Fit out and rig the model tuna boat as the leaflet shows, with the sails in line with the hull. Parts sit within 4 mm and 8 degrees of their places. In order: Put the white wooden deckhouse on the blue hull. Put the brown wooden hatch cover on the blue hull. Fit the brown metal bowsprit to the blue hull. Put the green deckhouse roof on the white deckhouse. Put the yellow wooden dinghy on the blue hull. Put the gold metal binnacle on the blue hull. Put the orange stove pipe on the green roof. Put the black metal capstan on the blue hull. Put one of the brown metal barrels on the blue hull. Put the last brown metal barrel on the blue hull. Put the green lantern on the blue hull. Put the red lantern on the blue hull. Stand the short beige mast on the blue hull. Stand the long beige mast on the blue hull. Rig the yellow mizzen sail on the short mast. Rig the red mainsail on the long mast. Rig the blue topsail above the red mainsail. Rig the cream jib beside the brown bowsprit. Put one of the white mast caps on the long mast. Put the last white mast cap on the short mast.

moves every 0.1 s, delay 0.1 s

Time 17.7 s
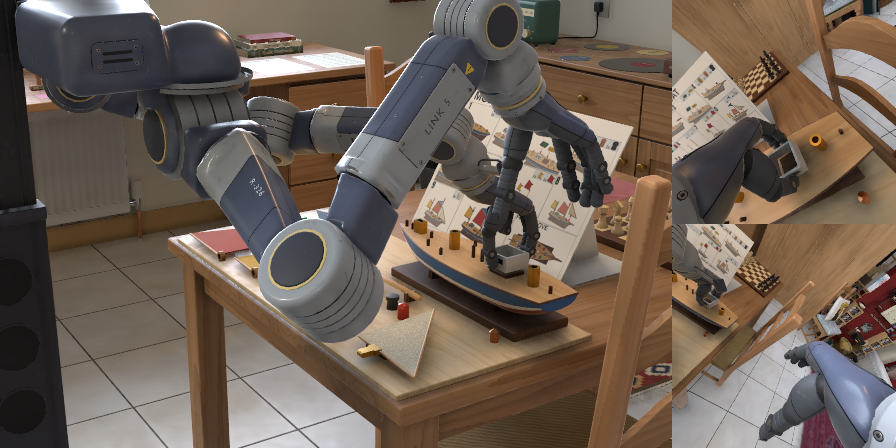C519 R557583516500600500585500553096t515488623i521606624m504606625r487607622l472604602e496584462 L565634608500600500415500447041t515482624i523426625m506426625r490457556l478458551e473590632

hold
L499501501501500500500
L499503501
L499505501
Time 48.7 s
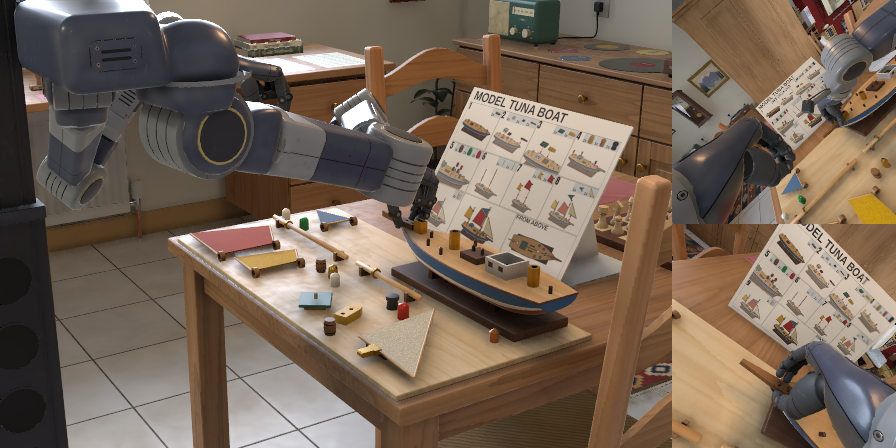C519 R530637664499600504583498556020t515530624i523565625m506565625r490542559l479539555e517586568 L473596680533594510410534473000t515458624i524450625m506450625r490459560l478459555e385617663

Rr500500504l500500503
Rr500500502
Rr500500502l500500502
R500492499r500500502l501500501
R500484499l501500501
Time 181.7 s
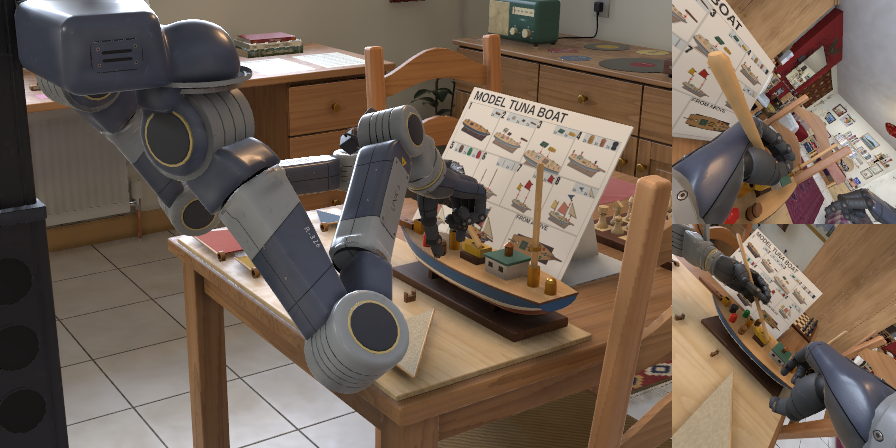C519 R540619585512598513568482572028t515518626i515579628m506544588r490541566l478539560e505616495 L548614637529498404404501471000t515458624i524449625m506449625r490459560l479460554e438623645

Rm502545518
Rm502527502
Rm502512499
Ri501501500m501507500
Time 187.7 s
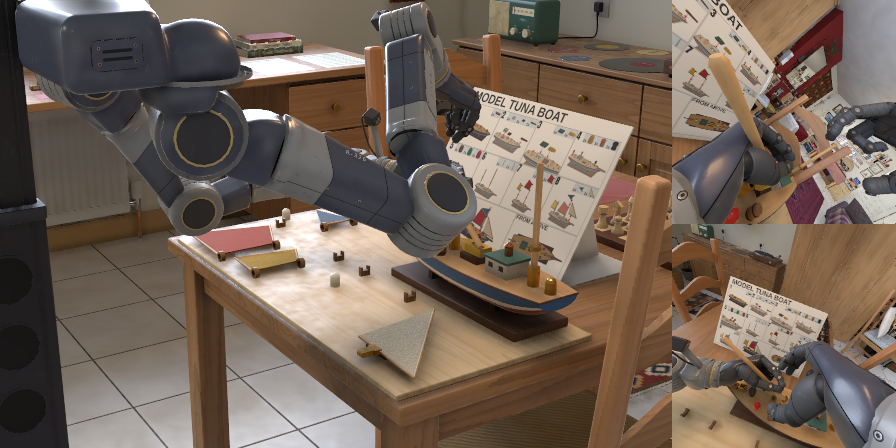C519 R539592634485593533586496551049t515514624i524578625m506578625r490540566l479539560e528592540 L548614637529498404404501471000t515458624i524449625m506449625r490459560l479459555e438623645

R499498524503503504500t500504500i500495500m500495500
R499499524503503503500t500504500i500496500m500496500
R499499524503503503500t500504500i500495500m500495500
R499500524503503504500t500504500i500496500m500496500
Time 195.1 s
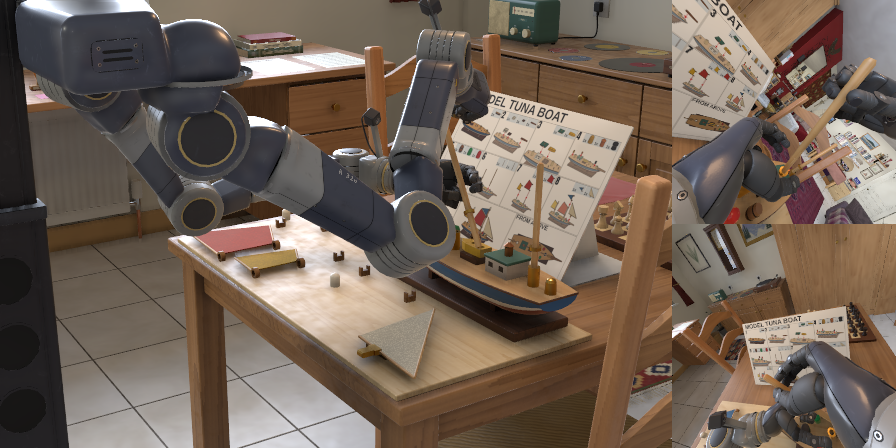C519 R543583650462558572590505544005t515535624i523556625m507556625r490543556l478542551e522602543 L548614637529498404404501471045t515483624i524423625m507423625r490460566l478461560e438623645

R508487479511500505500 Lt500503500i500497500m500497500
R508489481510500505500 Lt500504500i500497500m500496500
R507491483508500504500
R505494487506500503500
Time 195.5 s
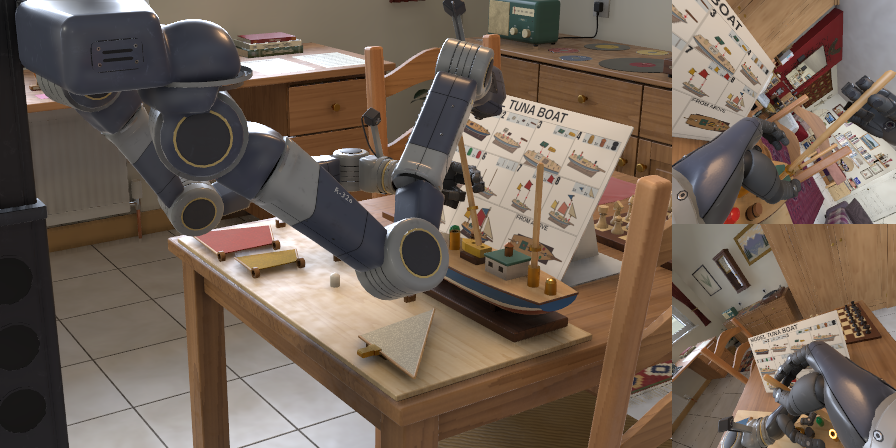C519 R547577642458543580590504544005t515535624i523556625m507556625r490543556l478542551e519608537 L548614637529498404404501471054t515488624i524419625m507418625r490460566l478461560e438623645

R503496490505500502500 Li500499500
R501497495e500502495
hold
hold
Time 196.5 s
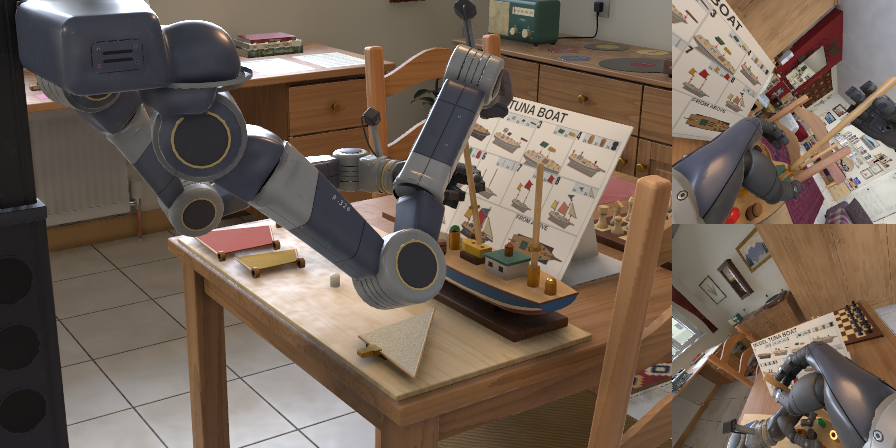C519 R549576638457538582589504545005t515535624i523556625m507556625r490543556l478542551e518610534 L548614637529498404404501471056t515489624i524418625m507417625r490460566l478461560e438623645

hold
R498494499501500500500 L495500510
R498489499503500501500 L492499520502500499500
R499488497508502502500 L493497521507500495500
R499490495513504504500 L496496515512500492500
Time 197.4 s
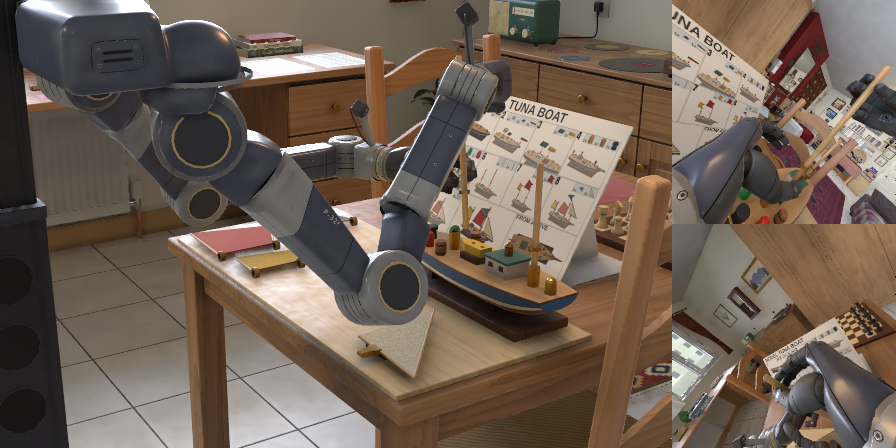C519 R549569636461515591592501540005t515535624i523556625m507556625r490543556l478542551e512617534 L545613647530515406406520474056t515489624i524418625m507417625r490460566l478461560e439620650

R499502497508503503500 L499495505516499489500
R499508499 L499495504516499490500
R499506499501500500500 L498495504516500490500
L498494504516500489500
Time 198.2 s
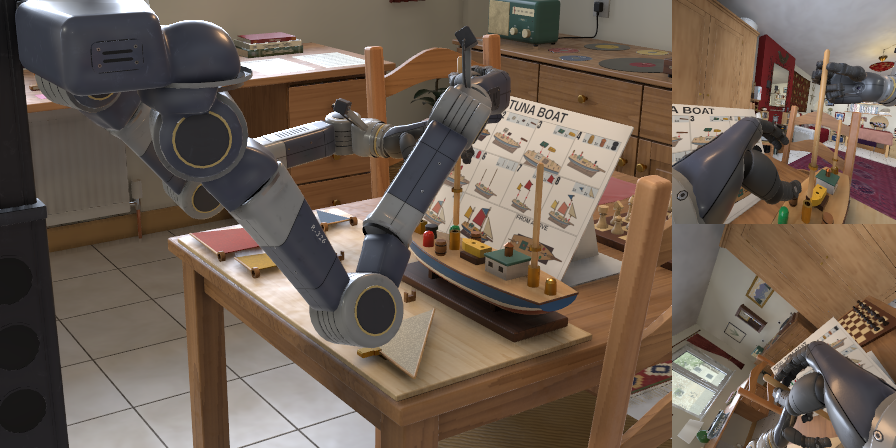C519 R549570635464501593593500536005t515535624i523556625m506556625r490543556l478542551e505623533 L545610652541547422419558493056t515489624i524418625m507417625r490460566l478461560e440618652

L498495504517500490500
L498495503517500489500
L498495503516500489500
L498496504516499490500
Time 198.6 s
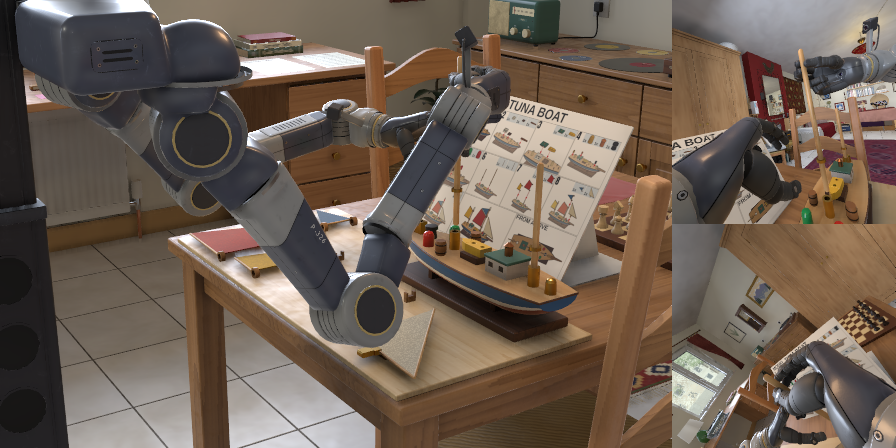C519 R549570635464501593593500536005t515535624i523556625m506556625r490543556l478542551e505623533 L545609654549558435429570509056t515489624i524418625m507417625r490460566l478461560e439617654

L498496504516499490500
L498496503515500490500
L498497503514500490500
L498497502513500492500
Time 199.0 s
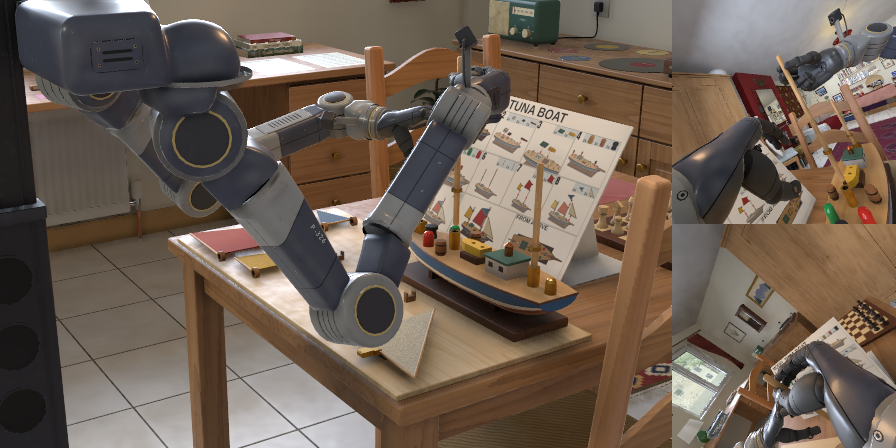C519 R549570635464501593593500536005t515535624i523556625m506556625r490543556l478542551e505623533 L545608657559564450440576526056t515489624i524418625m507417625r490460566l478461560e438618654

L499498501508500495500
hold
hold
hold
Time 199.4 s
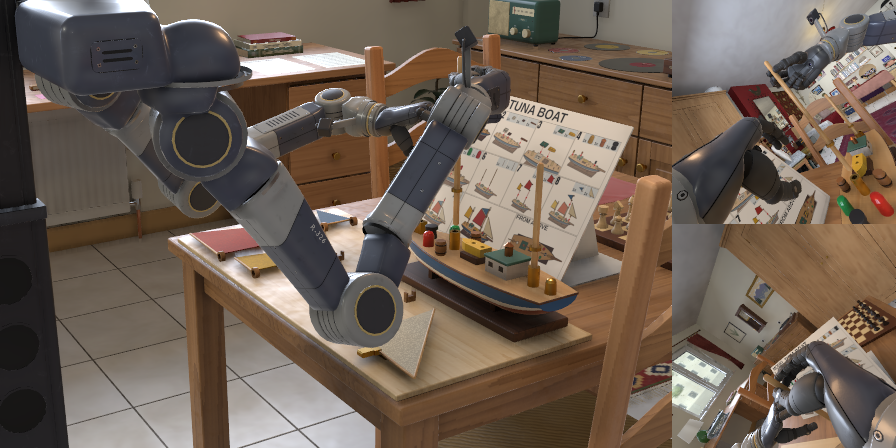C519 R549569635464501593593500536005t515535624i523556625m506556625r490543556l478542551e505623533 L545607658564564458447577536056t515489624i524418625m507417625r490460566l478461560e438618654

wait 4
R499501500
R499504501t500511497
R498505501
R498504501
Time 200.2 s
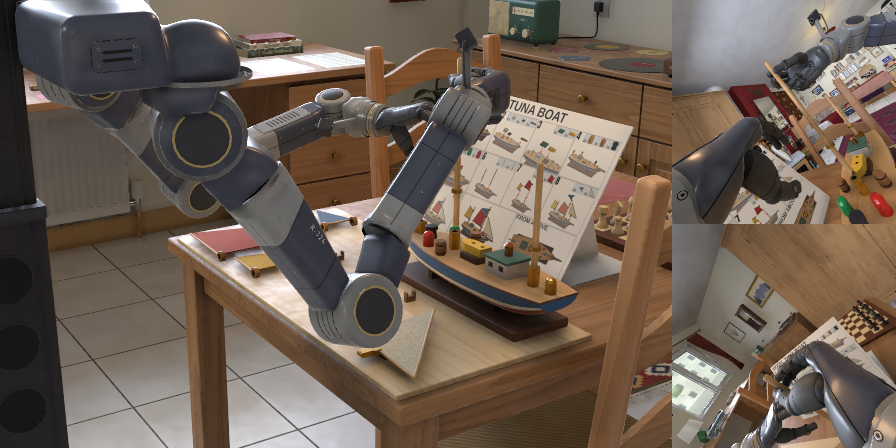C519 R549570636464501593593500536005t515536624i523556625m506556625r490543556l478542551e505623533 L545607658564564458446577535056t515489624i524418625m507417625r490460566l478461560e438618654

hold
hold
hold
R499501499
R499503499
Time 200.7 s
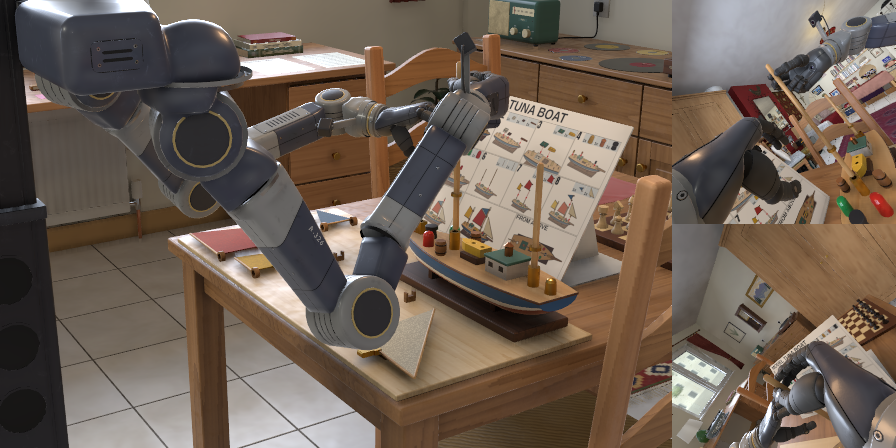C519 R548572636464501593593500536005t515536624i523556625m507556625r490543556l478542551e504624533 L545607658564564458446577535056t515489624i524418625m507417625r490460566l478461560e438618654

R499503499
R499503500
R499503500
R499502499
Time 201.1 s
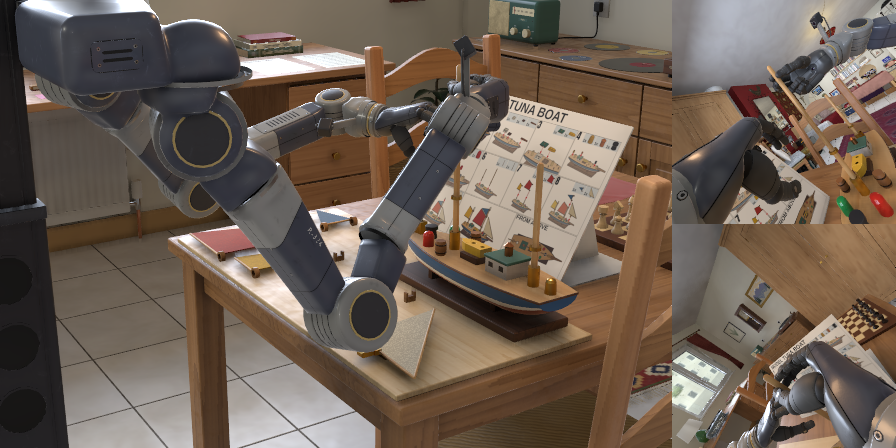C519 R549573636464501593593500536005t515536624i523556625m507556625r490543556l478542551e503624533 L545607658564564458446577535056t515489624i524418625m507417625r490460566l478461560e438618654

R499501499
hold
hold
hold
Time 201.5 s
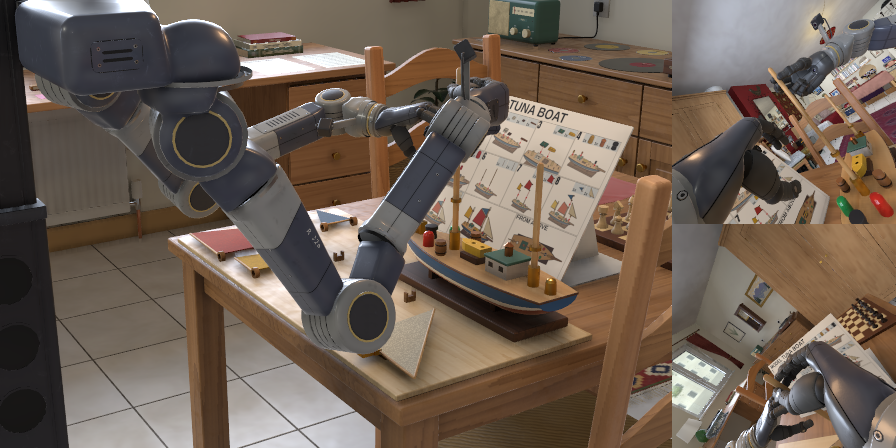C519 R548574636464501593593500536005t515536624i523556625m507556625r490543556l478542551e503625533 L545607658564564458446577535056t515489624i524418625m507417625r490460566l478461560e438618654

R499501498501500500500
R499504497
R500506497501500500500
R500506497501500500500
R499507498
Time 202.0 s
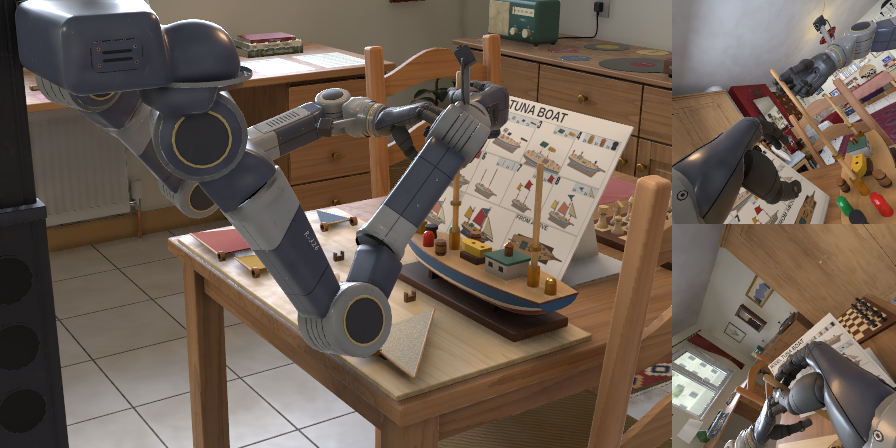C519 R549576635464500593593500536005t515536624i523556625m507556625r490543556l478542551e501626532 L545607658564564458446577535056t515489624i524418625m507417625r490460566l478461560e438618654

R499507499
R499507499
R499506499
R499503499
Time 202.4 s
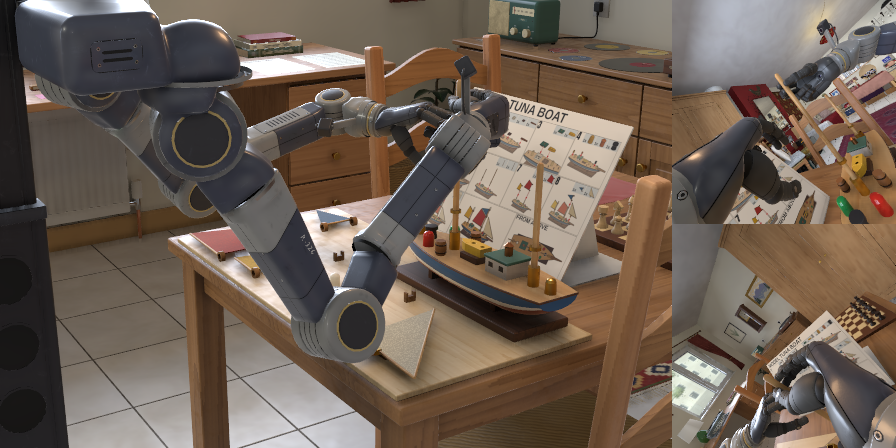C519 R549579635464500593593500536005t515536624i523556625m507556625r490543556l478542551e499627531 L545607658564564458446577535056t515489624i524418625m507417625r490460566l478461560e438618654

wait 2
Rt500505498i500498499m500497499
Rt499500500i500499500m500499500
Rt500499500i500502500m500502500
Rt500498500i500503500m500503500
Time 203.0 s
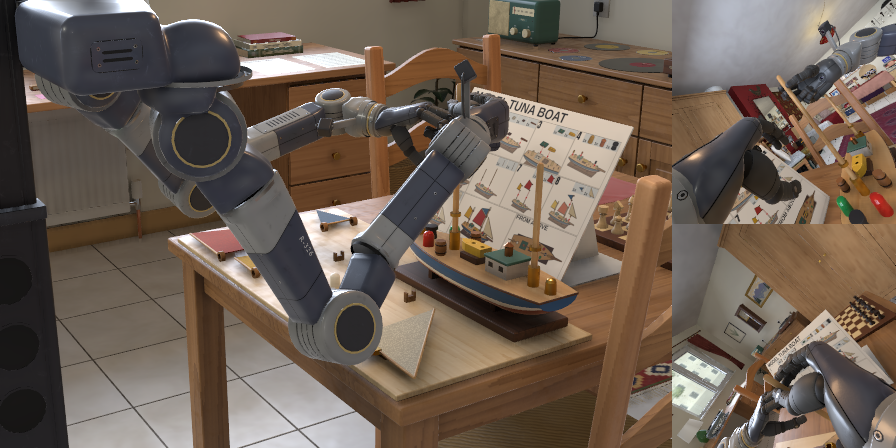C519 R549580635464500593593500536006t515535624i523556625m507556625r490543556l478542551e499628531 L545607658564564458446577535056t515489624i524418625m507417625r490460566l478461560e438618654

Rt500497500i500504500m500504500
Rt500493500i500507500m500508500r500499502l500499501
Rt500495500i500507500r500497503l501497503
R499500500r500499505l500499504
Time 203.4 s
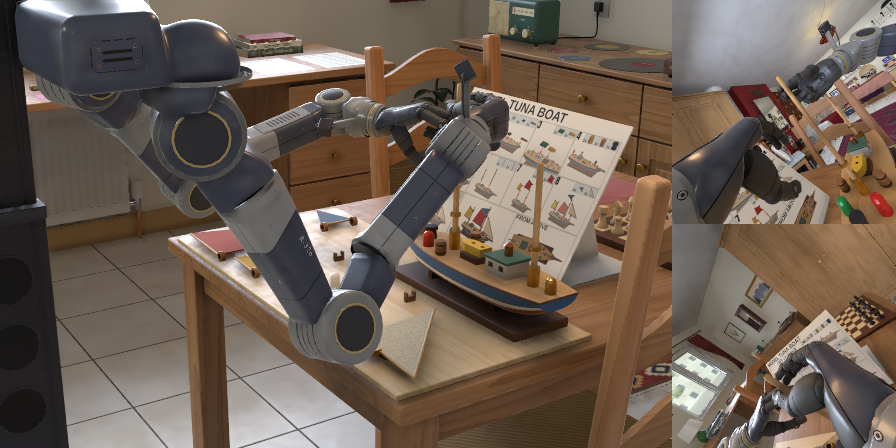C519 R549580635464500593593500536015t515531624i523561625m507561625r490543556l478542551e499628531 L545607658564564458446577535056t515489624i524418625m507417625r490460566l478461560e438618654

Rt500499500r500499503l500499503
Rr500500502l501499505
Rr500501504
R499499499r500501504l501500504
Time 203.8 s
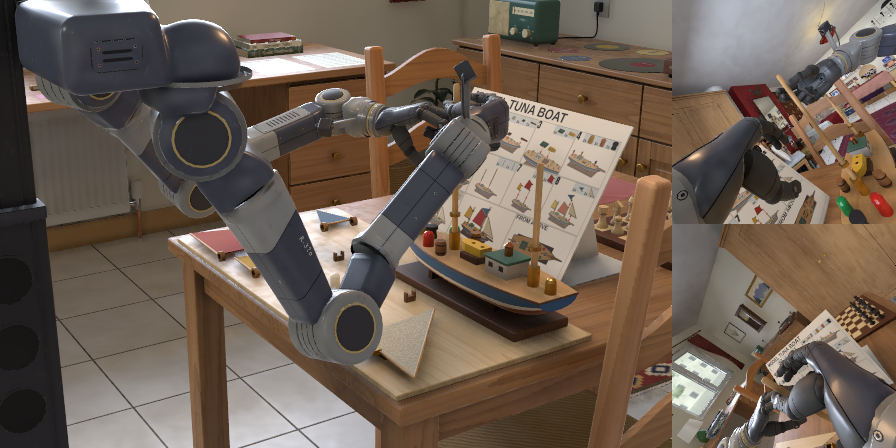C519 R549580635464500593593500536023t515528624i523566625m507566625r490541561l478539556e499628531 L545607658564564458446577535056t515489624i524418625m507417625r490460566l478461560e438618654

Rr500500502l500500502
Rr500499501
Rr500499501
hold
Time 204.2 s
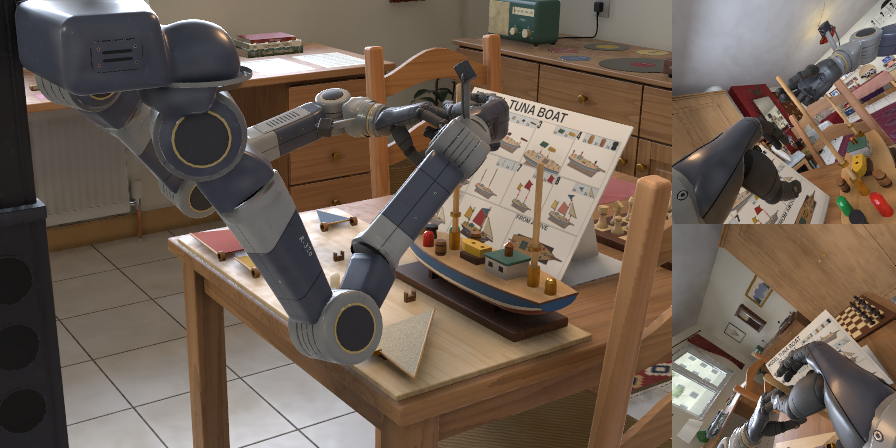C519 R549580635464500593593500536023t515528624i523566625m507566625r490541564l478539559e499628531 L545607658564564458446577535056t515489624i524418625m507417625r490460566l478461560e438618654

Rr500499501 Lt500503501i499496501m499506498
Lt500510501i496488501m498522488
Rr500500501 Lt500518500i494481500m499534469
Lt501519498i494482498m501530458
Lt500513497i495489497m501516468
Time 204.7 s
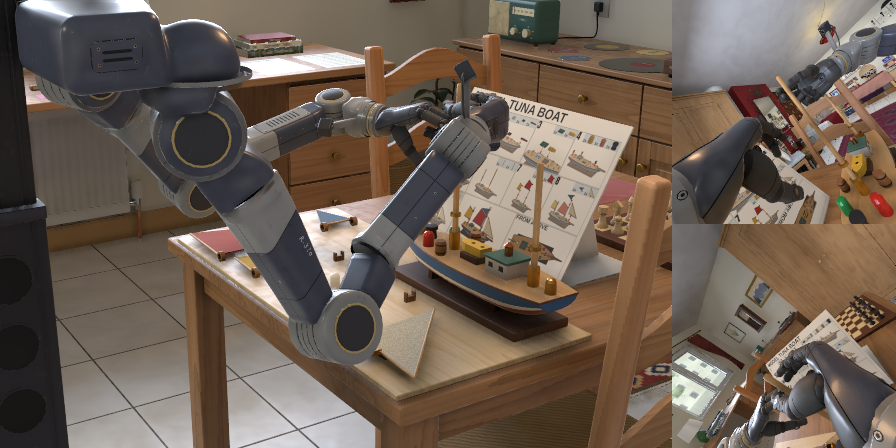C519 R549580635464500593593500536023t515528624i523566625m507566625r490540566l478539559e499628531 L545607658564564458446577535061t515499626i520405626m505441611r490460566l478461560e438618654

hold
Lm500501493
Lt500501500m500500495
Li500497499
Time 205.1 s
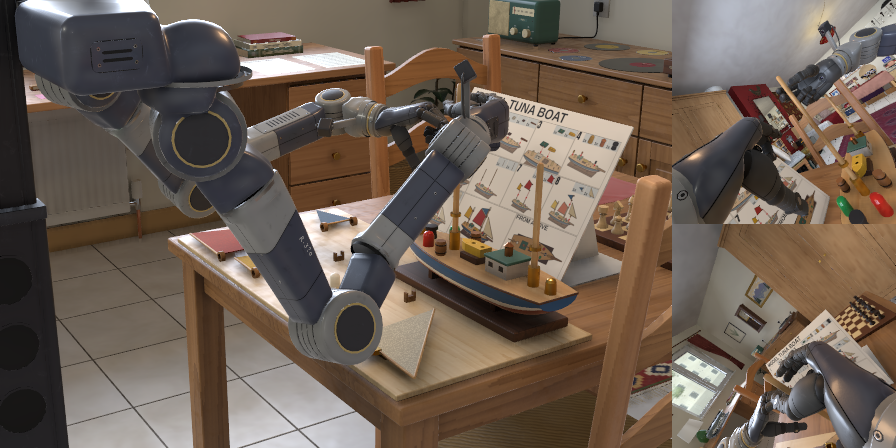C519 R549580635464500593593500536023t515528624i523566625m507566625r490540566l478539560e499628531 L545607658564564458446577535070t515512623i515397625m506457578r490460566l478461560e438618654

R500499496e502499496 Lm500499498
R502499490
R504499486
R505500485
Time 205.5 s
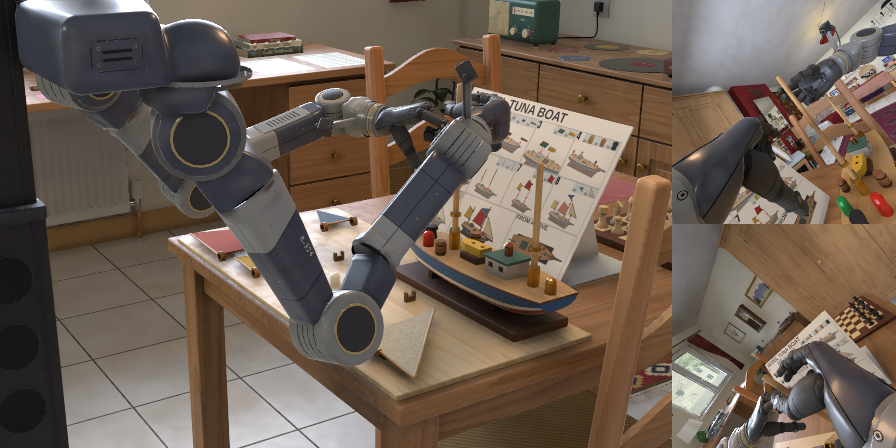C519 R549580633464500593593500536023t515528624i523566625m507566625r490540566l478539560e499628530 L545607658564564458446577535071t515512623i515396624m506456574r490460566l478461560e438618654

R506500484
R506499483
R503499487
hold
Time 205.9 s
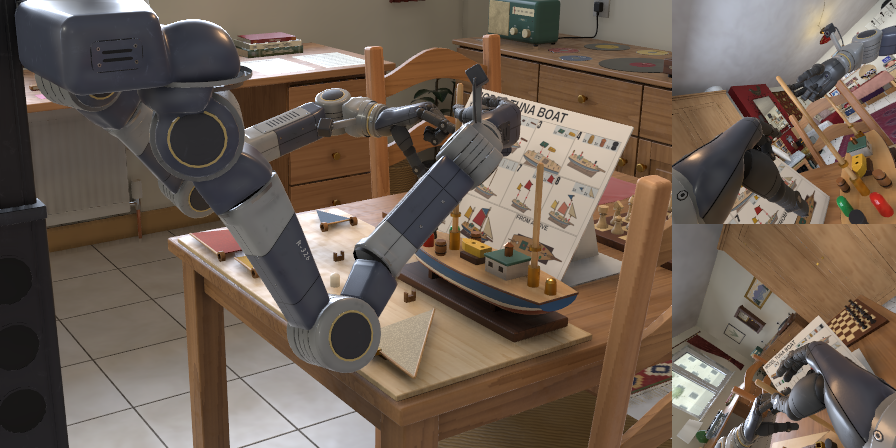C519 R552580627464500593593500536023t515528624i523566625m507566625r490540566l478539560e498628527 L545607658564564458446577535072t515512623i515396624m506456574r490460566l478461560e438618654

hold
hold
hold
hold
Le496497507
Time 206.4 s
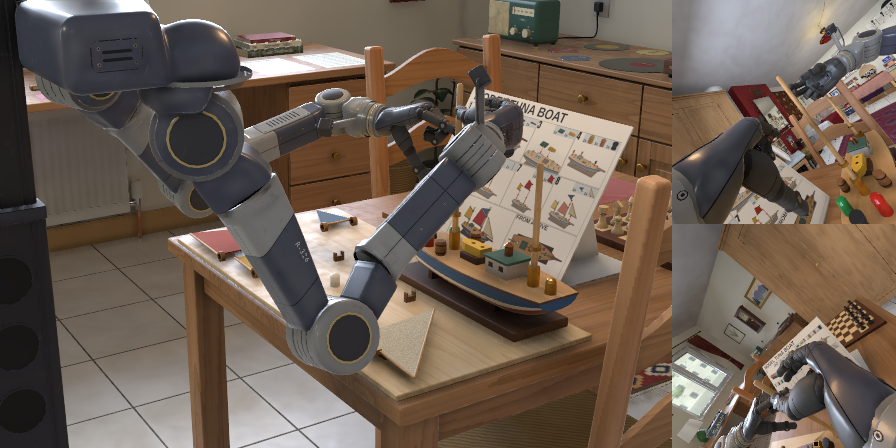C519 R552580625464500593593500536023t515528624i523566625m507566625r490540566l478539560e498628527 L545607658564564458446577535072t515512623i515396624m506456574r490460566l478461560e438618654

Le492494514
Le490492517
Le490491517
Le491491517
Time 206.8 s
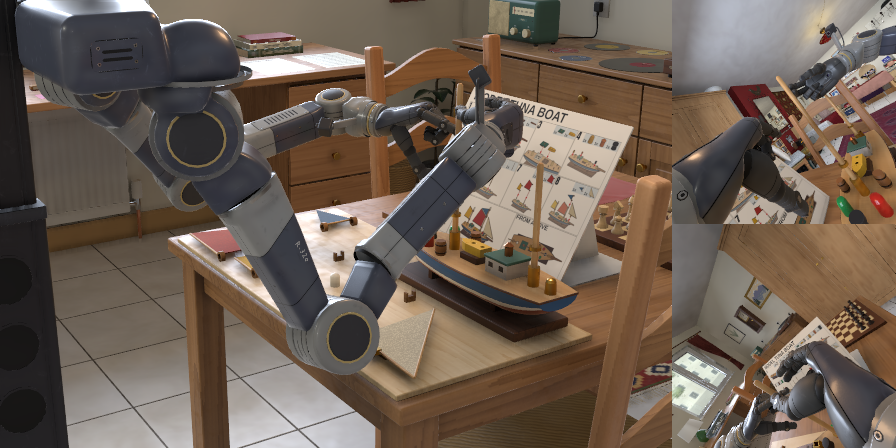C519 R552580625464500593593500536023t515528624i523566625m507566625r490540566l478539560e498628527 L545607658564564458446577535072t515512623i515396624m506456574r490460566l478461560e434616658

Le491490516
Le492488516
Le492487515
Le493487515
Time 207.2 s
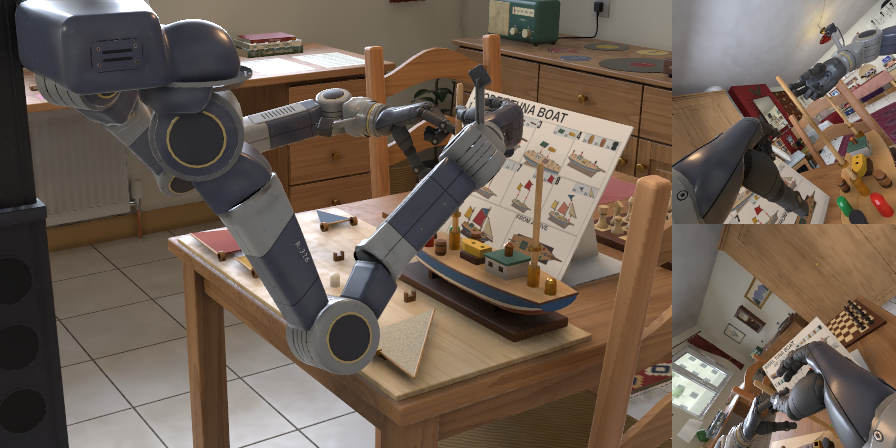C519 R552580625464500593593500536023t515528624i523566625m507566625r490540566l478539560e498628527 L545607658564564458446577535072t515512623i515396624m506456574r490460566l478461560e430612666

Le496489511
hold
hold
hold
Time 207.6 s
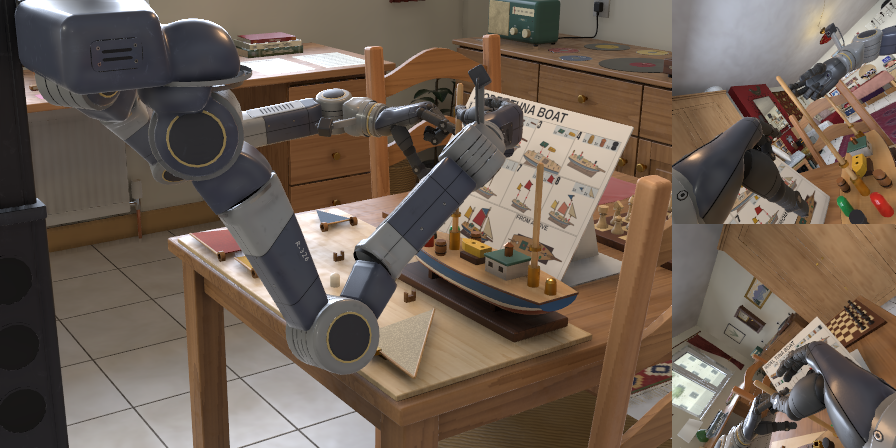C519 R552580625464500593593500536023t515528624i523566625m507566625r490540566l478539560e498628527 L545607658564564458446577535072t515512623i515396624m506456574r490460566l478461560e427608670

L497500499500500501500t500499500i500501500
L491504499500496504500t500497501i500503501
L485507500500493506500t500490503i500510503m500500498r500500498l500500498
R499499499 L481508499500491507500t500496501i499500500m501500500r500499500l501500500
L480509499500491508500t500496500i500501499m500500501r500500501
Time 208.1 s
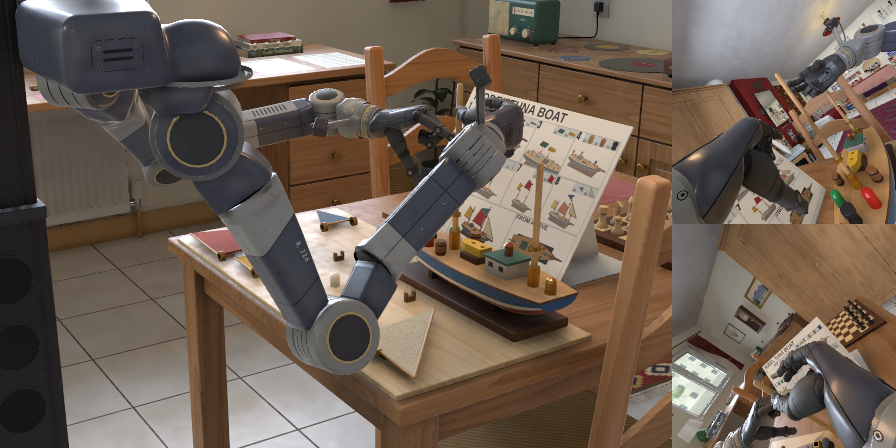C519 R552580625464500593593500536023t515528624i523566625m507566625r490540566l478539560e498628527 L542609658563567461441574532065t515509624i515401626m506456573r490460566l478461559e422610671

L480509499500491508500t500499501i500499500m500500501r500500501e474499507
L481509500500491508500
L481509500501491508500t500498500i500502500
L481509499501491508500t500494501i500507501m500500498r500500498l500500498
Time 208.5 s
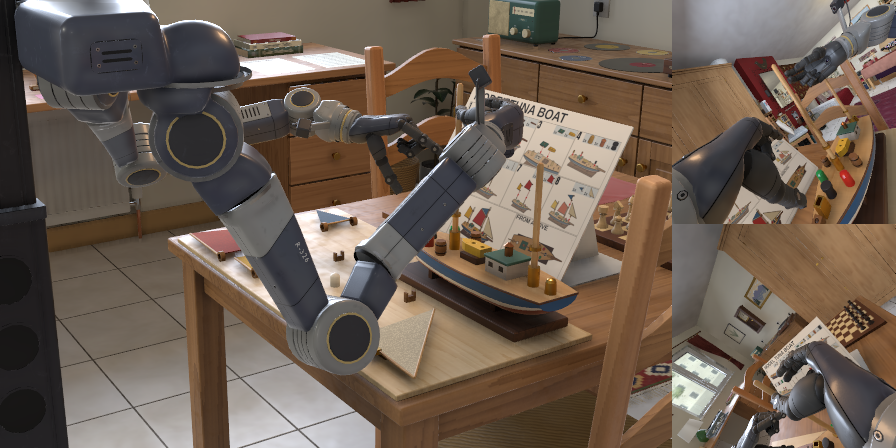C519 R552580625464500593593500536023t515528624i523566625m507566625r490540566l478539560e498628527 L533614659559575470428566523061t515504625i515401626m506456574r490460566l479461560e411610673

L481509499500491508500t500497500i500499499m500501500r499500500l500501500
L481509499500491508500t500498499i500499498m500500501r500500501
L482509499500491508500t500499499i500500498r500500501l500500501
L482510499500491508500t500497499i500503498e484486507
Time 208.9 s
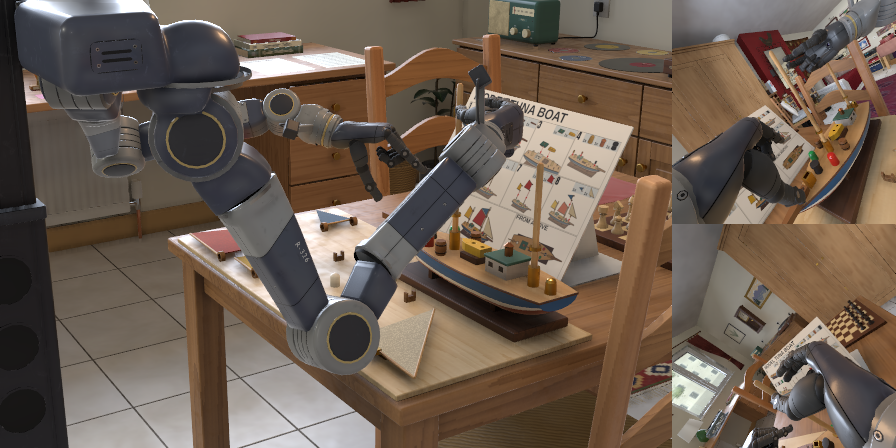C519 R552580625464500593593500536023t515528624i523566625m507566625r490540566l478539560e498628527 L525618659554582478419557513053t515500625i515407627m506457574r490460566l479461559e401607676

L482510499500491509500t500495500i500501499
L481510500500491509500t500494500i500503500
L481510500500491508500t500494500i500505500
L482509500500491508500t500495500
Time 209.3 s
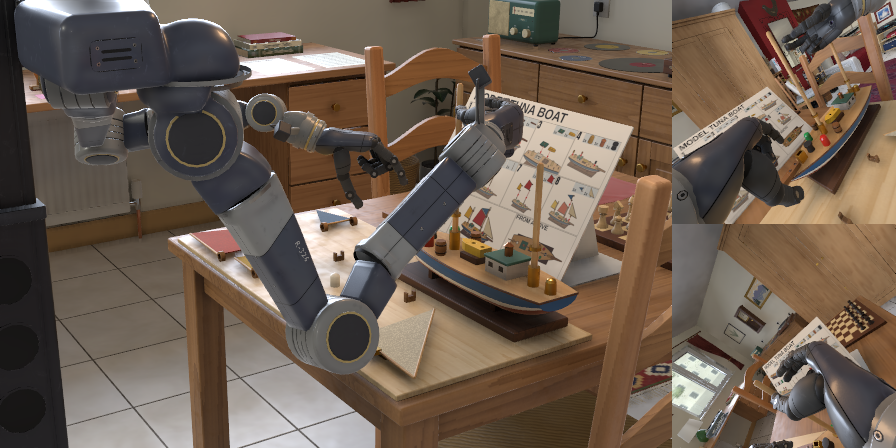C519 R552580625464500593593500536023t515528624i523566625m507566625r490540566l478539560e498628527 L517623659545588485411546501047t515495624i515410625m506456574r490460566l479461560e394603677

L482509499500491508500t500495500i500504500
L482510499500491508500t500495500i500505500
L482510500500491508500t500496500i500505500
L482510500501491509500t500497500i500505500
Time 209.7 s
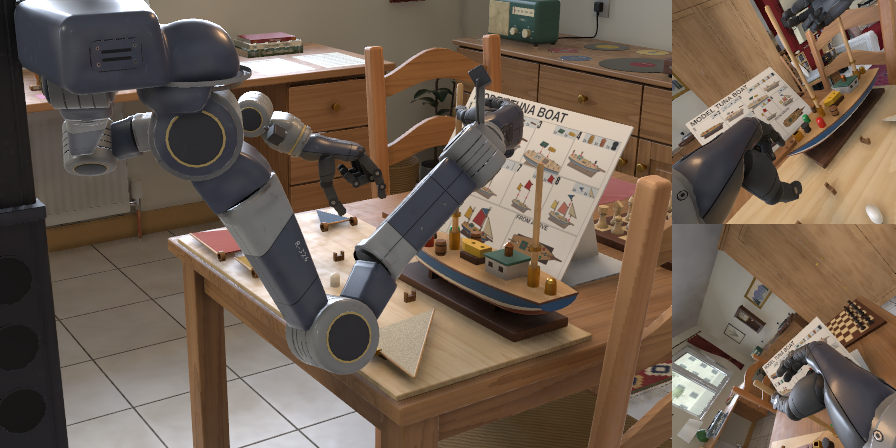C519 R552580625464500593593500536023t515528624i523566625m507566625r490540566l478539560e498628527 L509628660537593491407535488038t515489624i515417626m506456574r490460566l479461560e390607674

L482510500501491509500t500497500i500505500
L482509500500491508500t500497500i500505500e497503497
L482509500500491508500t500496500i500505500e497502498
L482510500500491508500t500496500i500505500e499503497
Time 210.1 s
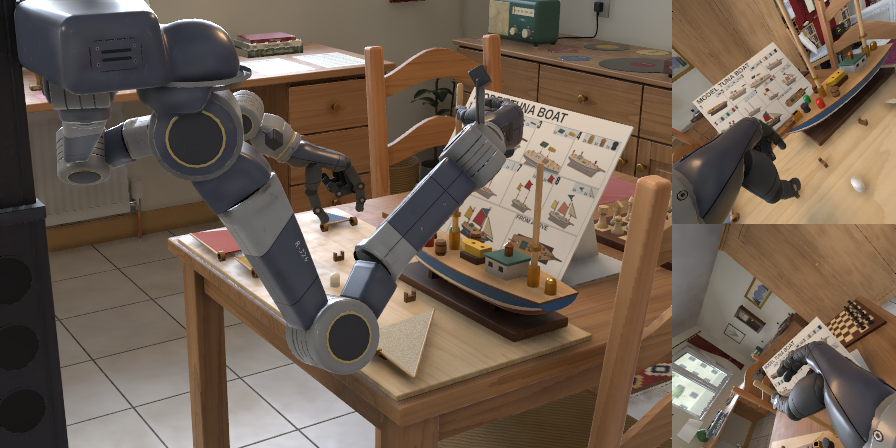C519 R552580625464500593593500536023t515528624i523566625m507566625r490540566l478539560e498628527 L501632660526596496406524475031t515485624i515423626m506456574r490460566l479461560e388609671

L482510500500491508500t500496500i500504500
L482510499500491509500t500496500i500505500
L482510499501491509500t500496500
L482510500501491508500t500496500i500505500
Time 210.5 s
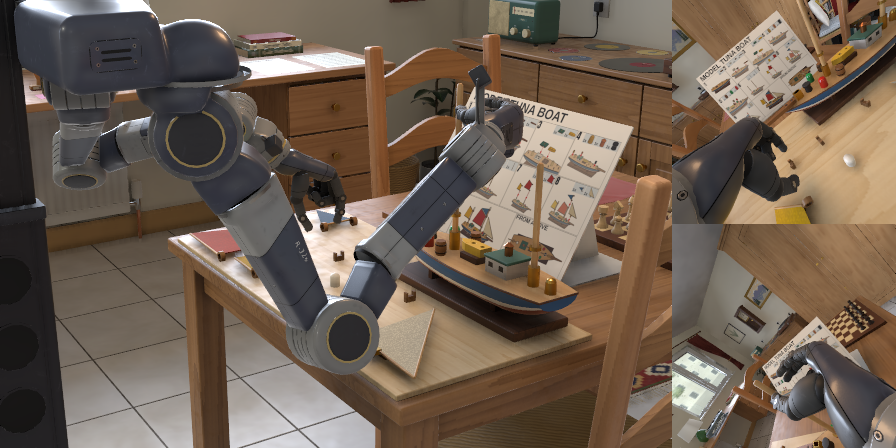C519 R552580625464500593593500536023t515528624i523566625m507566625r490540566l478539560e498628527 L492637661514599498408512462023t515480624i515428626m506456574r490460566l479461560e387611669

L482511501500491508500t500496500i500504500
L483512500500492508500t500496500i500504500
L488515499500494506500t499496500
L494517499t499499500
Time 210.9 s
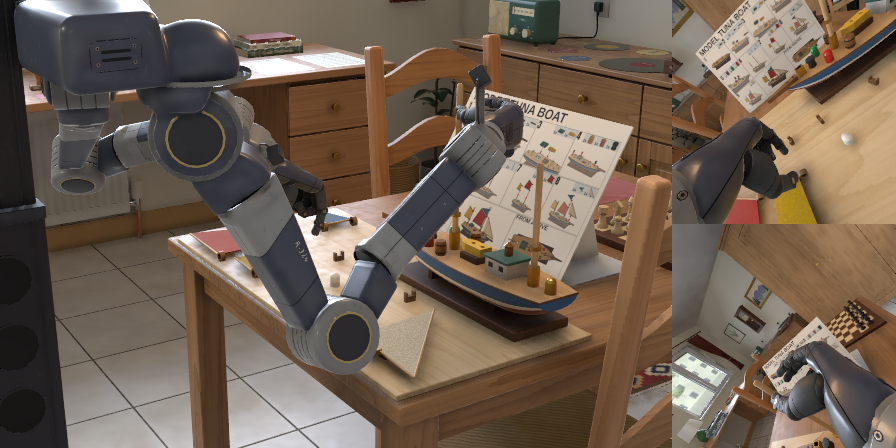C519 R552580625464500593593500536023t515528624i523566625m507566625r490540566l478539560e498628527 L484642661503600500413502450016t515476624i516434626m506456574r490460566l479461560e387613668

L497512500500499501500t500496499i500505498m500500499r500500499l500500499
L499504499t500498500i499500500m500501500r500499500l501500500
Lt501497499i500503499r500500499l500500499
Lt501494499i501506499m500500498r500500498l500500498
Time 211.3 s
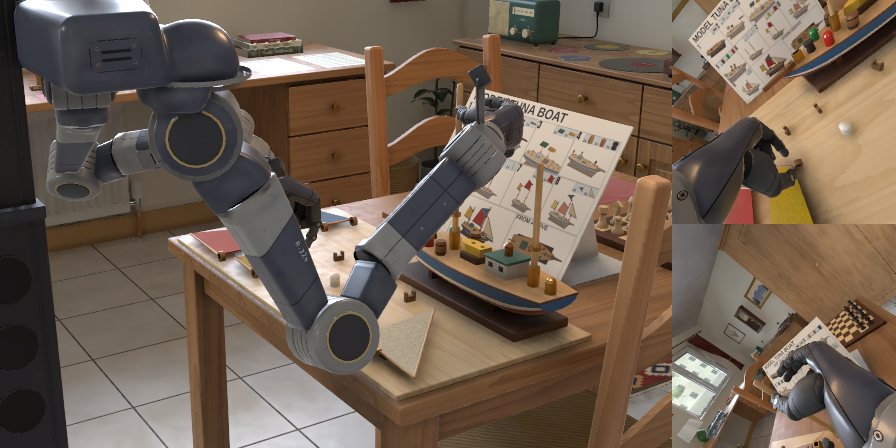C519 R552580625464500593593500536023t515528624i523566625m507566625r490540566l478539560e498628527 L483647661500600500415500448010t515472624i516437625m506456574r490460566l479461559e386614666

Lt500500501i500498500m500499500r500500501l500500501
Li499496501r500500501l500500501
L500502500t499503501m500500501
L501506500e500500501
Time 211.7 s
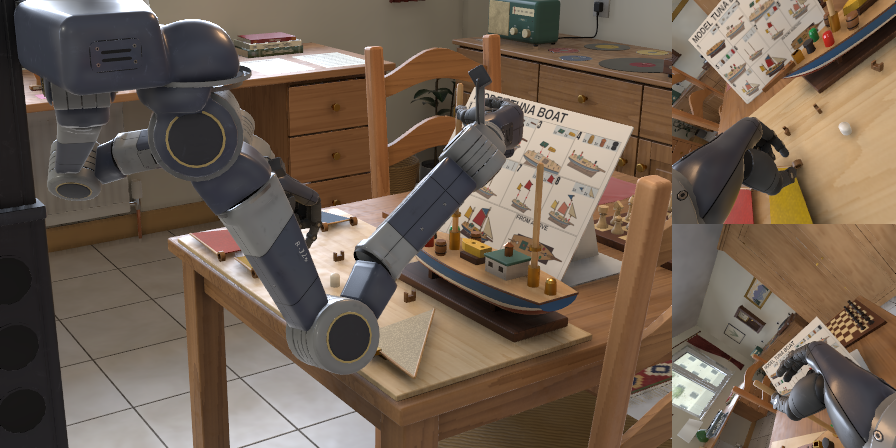C519 R552580625464500593593500536023t515528624i523566625m507566625r490540566l478539560e498628527 L483647661500600500415500448010t515471625i516436625m506456574r490460566l479461560e386614666

L501510499t500499500i500501500e500501499
L500511499i500501500e499502497
L499511499t500496499i500502499e498503496
L499511499t501493498i501505498m500500498r500500498l501500498e498503496
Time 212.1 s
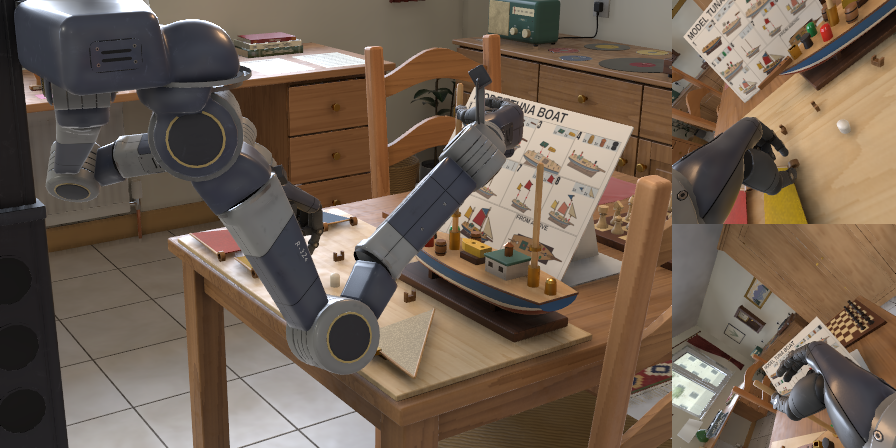C519 R552580625464500593593500536023t515528624i523566625m507566625r490540566l478539560e498628527 L483651661500600500415500448010t515471625i515436625m506456574r490460566l478461560e385615665

L500508499t500499500i500501500m500500501r499500500l501500500e499502497
Lm500500501r500500501e500501499
Lr500500501l500500501
Lt500497500i500502500
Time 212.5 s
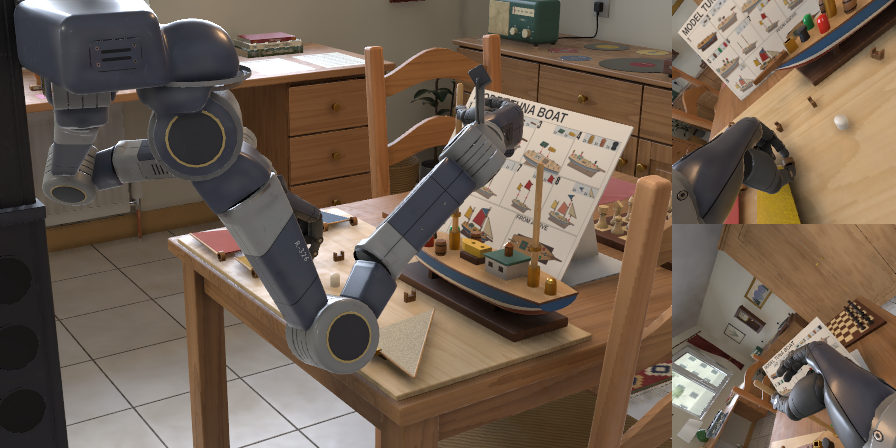C519 R552580625464500593593500536023t515528624i523566625m507566625r490540566l478539560e498628527 L484655661500600500415500448006t515468624i516438625m506456574r490460566l479461559e385616664

Lt500495500i500504500
Lt500495500
Lt500496500i501504500
Lt500496500i501504500
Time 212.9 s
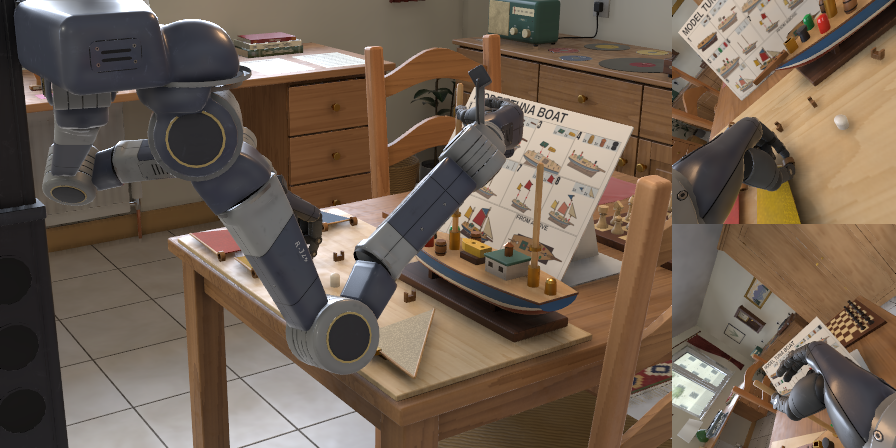C519 R552580625464500593593500536023t515528624i523566625m507566625r490540566l478539560e498628527 L484655661500600500415500448001t515464624i516441625m506456574r490460566l479461560e385616664

Lt500496500i501504500
Lt500495500i500504500
Lt500499500i500501500
Lt500495498i500505498m500500498r500500498l500500499
